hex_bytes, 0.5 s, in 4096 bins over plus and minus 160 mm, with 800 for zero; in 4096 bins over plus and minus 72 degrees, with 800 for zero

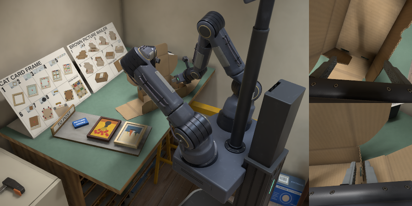R 122 859 1426, -46 62 63, 81 0 58, 20. L -29 838 1273, 1 100 0, 80 -1 -59, 110. Base. Camera 1803, 0 58 81, 100 0 0

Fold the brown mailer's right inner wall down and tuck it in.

8807F67167F56637FFD1C800800800800800800009800800800
